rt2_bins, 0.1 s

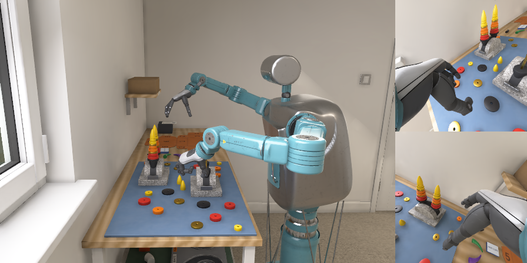R 569 -298 287, 0 37 -93, 100 1 0, 96, tips 15 -12 123, 21 106 124, 4 106 125. L 501 224 159, -12 -39 -92, -96 28 0, 38, tips 15 -10 117, 15 -83 117, 6 -44 74. Base. Camera 514 1286 573, -3 -97 -23, -100 2 1

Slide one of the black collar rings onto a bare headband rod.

0 128 128 128 128 128 128 0 128 128 128 128 128 128 128 128 128 121 119 114 127 128 120 150 128 128 128 128 128 128 128 128 128 128 128 128
